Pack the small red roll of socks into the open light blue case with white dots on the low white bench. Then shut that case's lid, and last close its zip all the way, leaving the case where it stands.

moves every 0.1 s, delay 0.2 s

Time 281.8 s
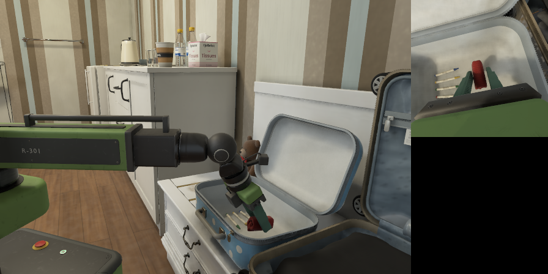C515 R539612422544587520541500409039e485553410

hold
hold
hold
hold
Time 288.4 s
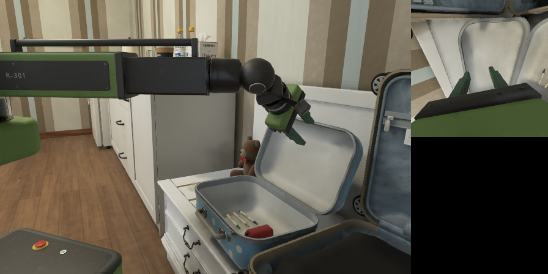C515 R569547436562557554455582465053e503509403

R542502518503503504500
R540507518500501505500
R533514515497500508500
R525519512495500510500
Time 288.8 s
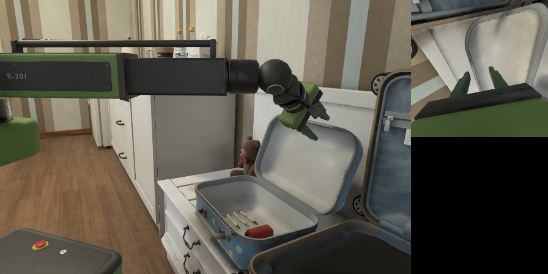C515 R581545440563554556449583478053e514509405

R515522507494500512500
R508521503494500512500
R503517501495500510500
R501513501496500507500
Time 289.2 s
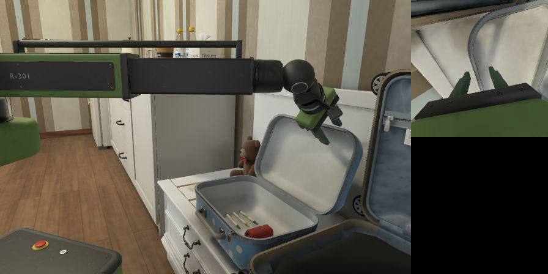C515 R591551444556564553439575474053e529509410

R500508500
hold
hold
hold
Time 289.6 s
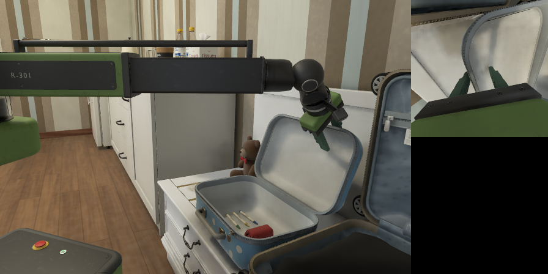C515 R591555445551570550434569471053e532509412

R497499499501500499500
R494497498
R487494494502500497500
R481491492502500495500
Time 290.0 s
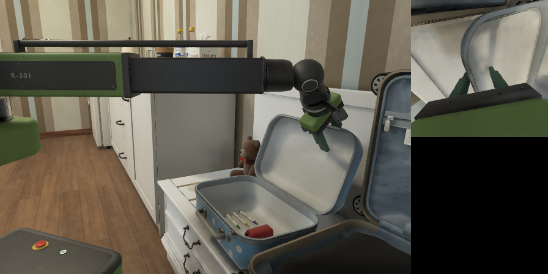C515 R590555444551570550434569471053e531509411

R474488488503500493500
R468487486503500492500
R463487483503500493500
R459489482503500494500
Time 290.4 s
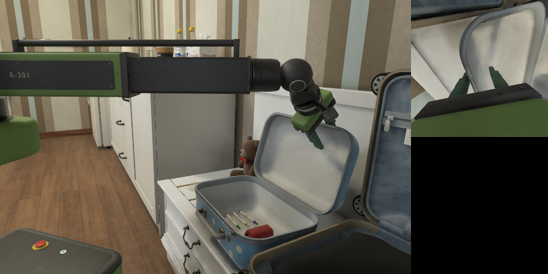C515 R583552441556564552439575473053e521508407

R457492481502500495500
R456495480
R456498480
R456501480
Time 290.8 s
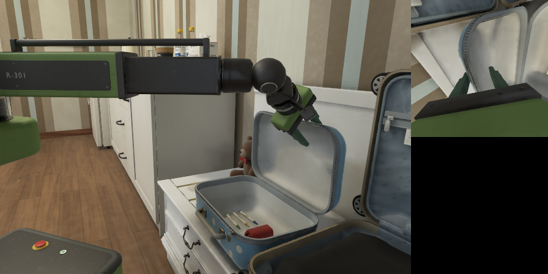C515 R569548435560559554444579476053e504508402

R456504480499500501500
R458506481499500502500
R463504484
R470501487500500501508
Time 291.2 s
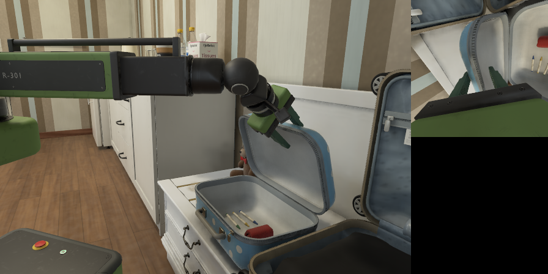C515 R554548429560560554444579475053e490509397

R478494491501500497500
R485488494503500494525
R489484495504500492500
R491483496504499491536
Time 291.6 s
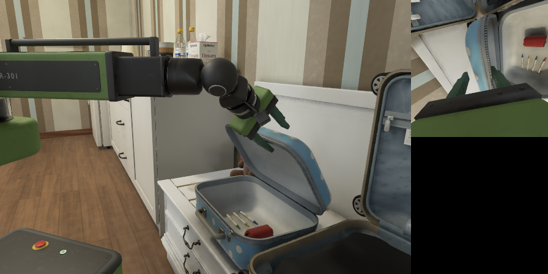C515 R546547425561558554445580476075e480509393

R493484496503500492500
R494487497502500494500
R496492498
hold
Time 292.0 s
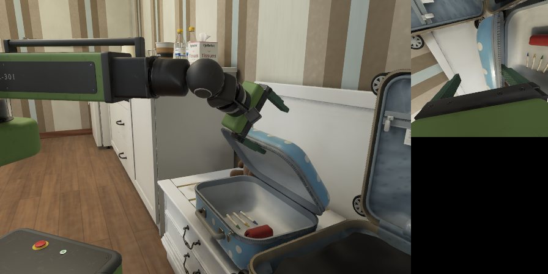C515 R543543424566550556452585479110e476509392

hold
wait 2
R500503501e501503500
R500511501e501511500
R500521501500500500500e501519500
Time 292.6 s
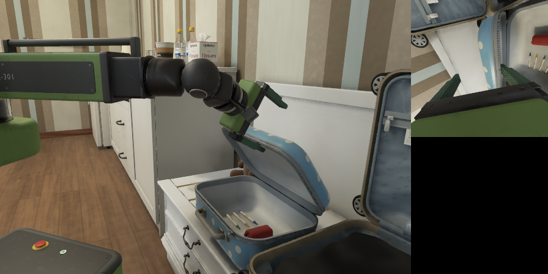C515 R543541423567548557454587480110e473509391

R500530500e502526500
R500534500e502529501
R500535500e502529501
R501532500e501529500
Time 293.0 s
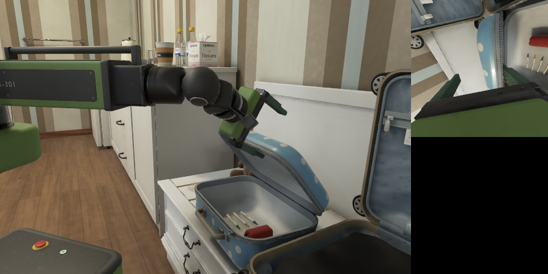C515 R542548423566549556454586480110e474516391

R501532500e501529500
R500530500e501529500
R500525500e499529499
R500516500e499520499
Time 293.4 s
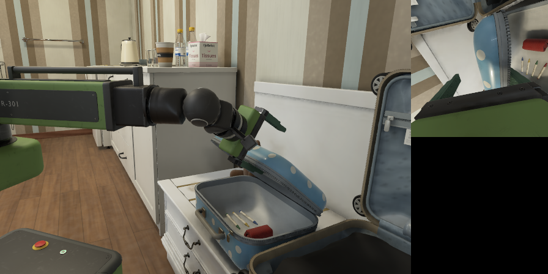C515 R543559423566550556453586479110e474527391

hold
hold
hold
R496504498499500502500
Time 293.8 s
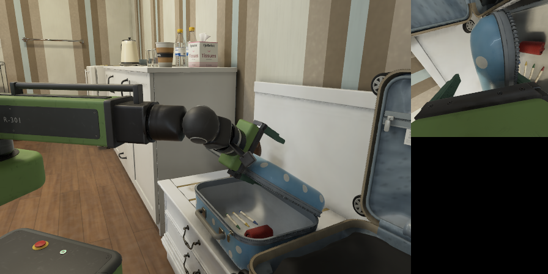C515 R543564423567548557454587480110e473532391

R490509495498500505500
R482517490497501508500
R476523487495501512500
R472528485494501514500
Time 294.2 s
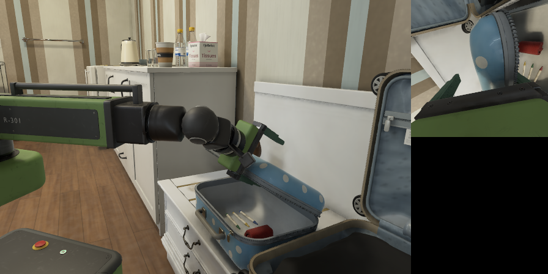C515 R541565423565551556452585479110e472532390

R470531485493501516500
R470532486492500517500
R473531488492500517500
R476527489493500516500
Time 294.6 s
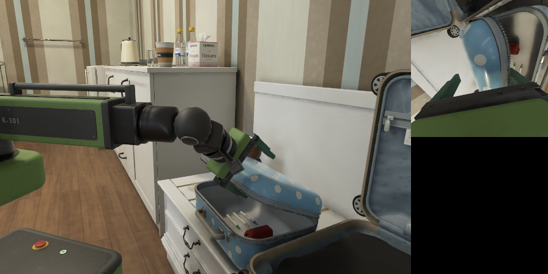C515 R532574418557564552439575475110e469532389

R478523491494500515500
R478517493495498511500
R477511497496495507500
R473507503496489503500
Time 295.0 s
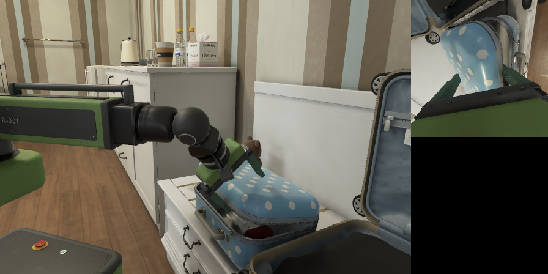C515 R523583415545576547427561470110e469532389

R470505509496483501500
R469505513495479500500
R468504515496477499500
R468504514496476499500
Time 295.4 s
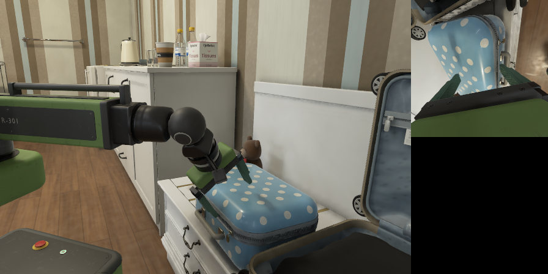C515 R516585415537580548428557460110e467532390

R468504513496476499500
R469505510495476499500
R472506506494476499493
R475508501492477499500
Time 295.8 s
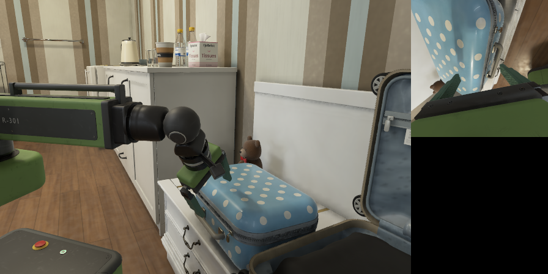C515 R504587420523582552445555437110e464532392

R479511496490478499487
R484513492488480498500
R489515487486481497487
R496515483484482497500
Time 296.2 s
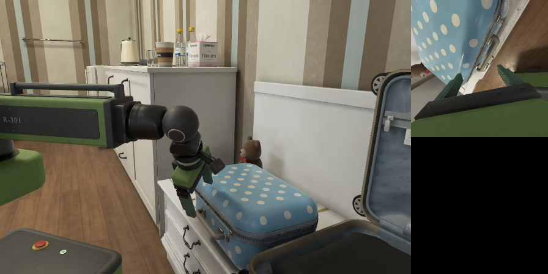C515 R496589421511587548465549420090e464531394

R500514480483483497486
R505513478482484497500
R507512477482484496487
R509510476482484496500
